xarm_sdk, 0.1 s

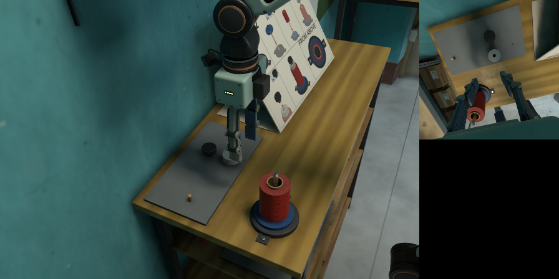R 574 -13 118, 0 0 -100, -20 -98 0, 62. Camera 413 554 643, 29 -70 -66, -95 -31 -9
arm.set_servo_cartesian([573.6, -13.4, 117.7, 179.9, 0.1, -11.6])
arm.set_gripper_position(380)

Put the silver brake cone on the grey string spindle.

arm.set_servo_cartesian([597.5, -35.3, 89.7, 179.9, -0.5, -11.6])
